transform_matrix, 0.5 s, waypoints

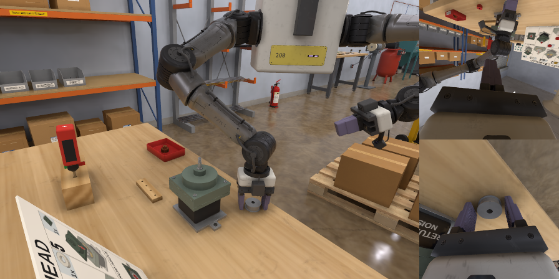R 499 -198 18, 0 0 -100, -2 100 0, 57. L 443 31 230, -4 -91 -42, 100 -4 0, 0. Base. Camera 1073 -327 467, -91 0 -41, -1 100 2
right matrix: -1.000 -0.017 -0.001 0.499 -0.017 1.000 -0.003 -0.198 0.001 -0.003 -1.000 0.018; gripper: 0.057
left matrix: 0.021 0.999 -0.036 0.443 0.419 -0.041 -0.907 0.031 -0.908 0.004 -0.419 0.230; gripper: 0.000
base: 0.000 0.000 0.000

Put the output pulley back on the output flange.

right matrix: -1.000 -0.026 0.003 0.499 -0.026 1.000 0.002 -0.198 -0.003 0.001 -1.000 0.013; gripper: 0.017
left matrix: 0.010 0.999 -0.032 0.442 0.417 -0.033 -0.908 0.030 -0.909 -0.004 -0.417 0.230
